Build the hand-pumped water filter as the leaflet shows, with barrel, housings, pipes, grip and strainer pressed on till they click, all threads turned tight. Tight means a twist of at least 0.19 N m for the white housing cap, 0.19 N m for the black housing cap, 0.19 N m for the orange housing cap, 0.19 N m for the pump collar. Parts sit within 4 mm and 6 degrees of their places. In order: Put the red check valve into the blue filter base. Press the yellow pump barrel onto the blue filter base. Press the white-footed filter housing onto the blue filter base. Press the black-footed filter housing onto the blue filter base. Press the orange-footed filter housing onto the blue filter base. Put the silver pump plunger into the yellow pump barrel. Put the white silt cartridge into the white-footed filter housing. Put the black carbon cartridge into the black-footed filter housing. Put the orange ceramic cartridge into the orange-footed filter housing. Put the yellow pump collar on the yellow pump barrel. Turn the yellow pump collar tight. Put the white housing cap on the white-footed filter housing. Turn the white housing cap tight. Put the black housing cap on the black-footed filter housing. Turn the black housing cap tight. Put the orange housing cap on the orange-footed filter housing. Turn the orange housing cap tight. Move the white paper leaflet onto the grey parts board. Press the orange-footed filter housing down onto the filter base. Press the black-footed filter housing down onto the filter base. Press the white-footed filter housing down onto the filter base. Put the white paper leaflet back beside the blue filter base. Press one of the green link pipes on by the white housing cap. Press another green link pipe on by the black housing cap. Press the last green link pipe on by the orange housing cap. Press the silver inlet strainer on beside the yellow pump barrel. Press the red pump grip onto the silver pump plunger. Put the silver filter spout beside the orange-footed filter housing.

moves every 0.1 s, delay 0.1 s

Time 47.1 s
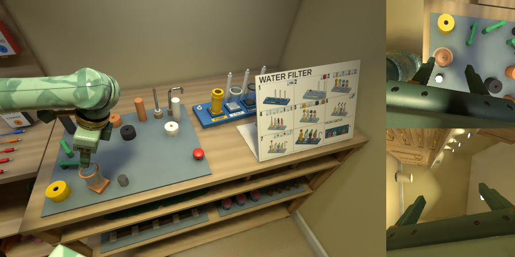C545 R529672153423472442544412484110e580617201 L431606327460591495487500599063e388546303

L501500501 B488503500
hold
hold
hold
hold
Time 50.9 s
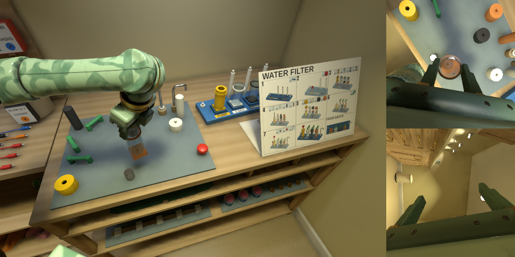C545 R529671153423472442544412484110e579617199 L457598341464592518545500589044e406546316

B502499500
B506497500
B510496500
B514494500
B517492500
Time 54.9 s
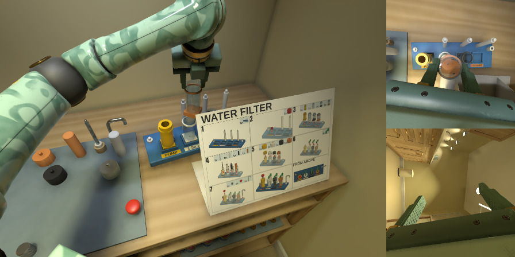C545 R529672153423472442544412484110e579617199 L506576367497592539600500507044e439549326

L559502528501537500500
L557505527501536499500
L547522522502530499500
L534540516502522499500
L520545511501514499500
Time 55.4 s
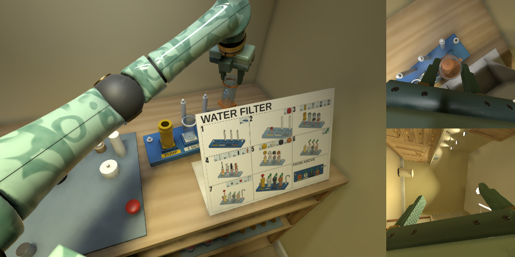C545 R529672153423472442544412484110e579617199 L537585381523592533582500443044e468557322

L510540506501507499500
L504533502500503500500
L501523500500501500500
L500512500
L499504500500500500500
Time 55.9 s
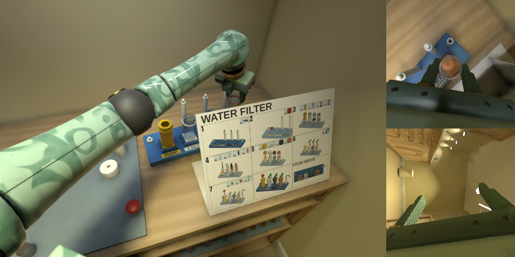C545 R529672153423472442544412484110e579617199 L540600383526591532578500438044e470562320

hold
hold
L500508500
L501516500499501499500
L502515500
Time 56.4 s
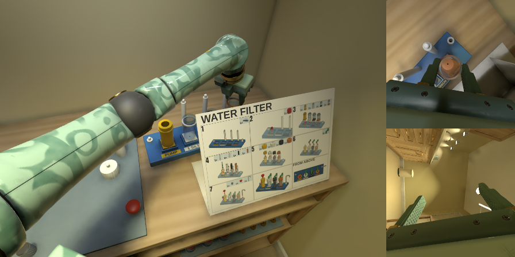C545 R529672153423472442544412484110e579617199 L540603383526591531578499437044e471563319

L500510500
L500507499
L500506499
L500507499
L500508499
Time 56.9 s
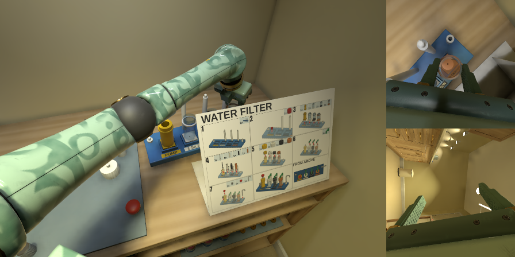C545 R529672153423472442544412484110e579617199 L540609383527591531578498437044e471565319

L500508500
L500507500
L500510499
L500513499
L500513500
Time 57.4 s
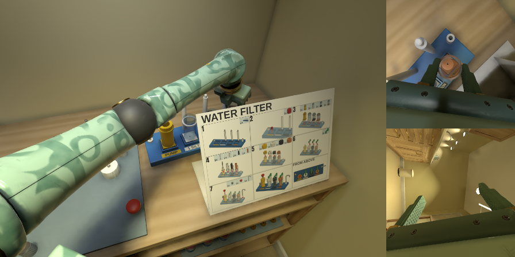C545 R529672153423472442544412484110e579617200 L541611383527591532577499437044e472566319

hold
hold
L500516500
L500518499
L500518499498500501500
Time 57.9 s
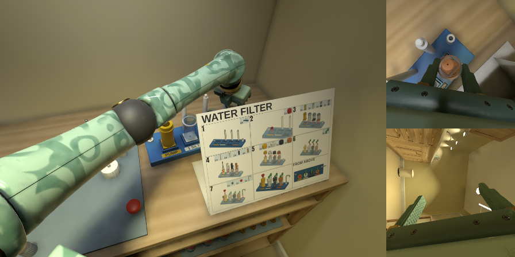C545 R529672153423472442544412484110e579617200 L541611384528591532578499437044e472567319

hold
hold
L500510499499500501500
L499502500500500500511
L499501500
L498500500
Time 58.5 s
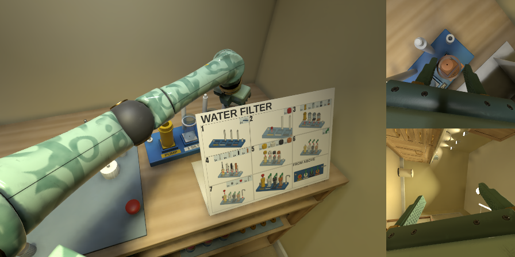C545 R529671153423472442544412485110e579617199 L540611383528591532578498437055e470567318

hold
L500498499
L500494500
L500486500
L499471500
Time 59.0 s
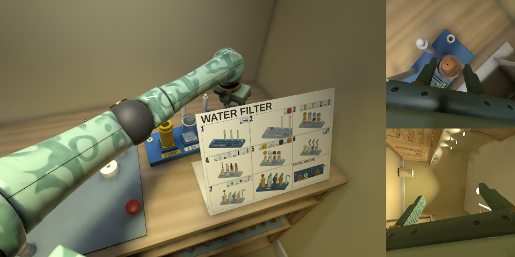C545 R529672153423472442544412484110e579617199 L540609383528591532578499437055e470567318

L495461499500498500500
L476464496499489501500
L454472493497479502481
L439485491496473502500e457506508
L434495489496470502500
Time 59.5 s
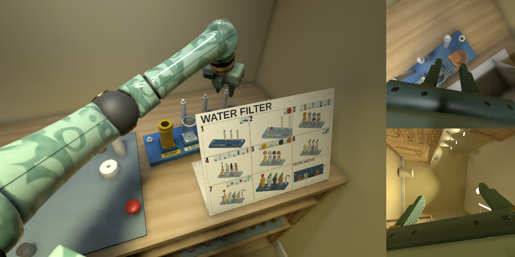C545 R529672153423472442544412484110e579617199 L526592381519592535589498455036e462564322

L433501488495469502500
L433501488495469501500
L432503487495469501500
L432503487495469500500
L433504487495470499500
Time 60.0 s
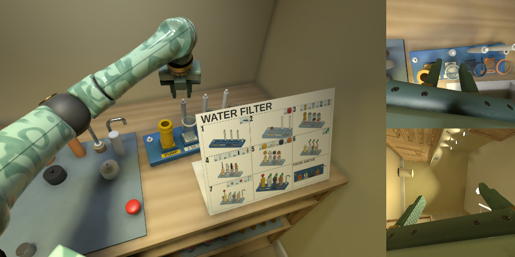C545 R529671153423472442544412484110e579617199 L490592375498595532599499511036e435566323

L433504486494470499500
L433504486494469499500
L434504486495469498500
L435504485496469497500
L435503485496469497500
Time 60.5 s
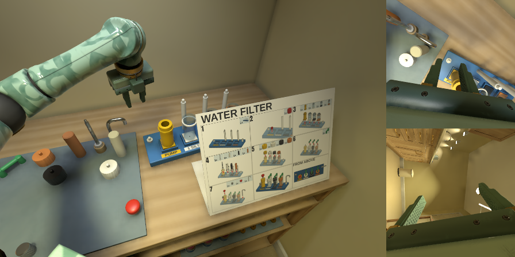C545 R529671153423472442544412484110e579617199 L454594368486597519577498564036e408559316

L435503486496469497500
L438504487496471497500
L447504488497475497500
L458505491499480497500
L472509494499486498500
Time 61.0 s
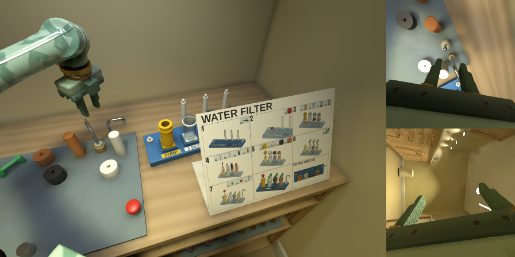C545 R529671153423472442544412484110e579617199 L422596361486599505534500594036e388553301

L484512496499492499500
L493508499
L498502500500499501500
hold
hold
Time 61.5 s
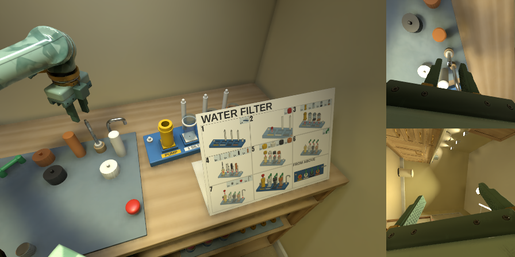C545 R529671153423472442544412484110e579617199 L415600360486599503523500597036e383552297

hold
hold
L503504499500500499500
L505509499500501498500
L503515500
L501520500
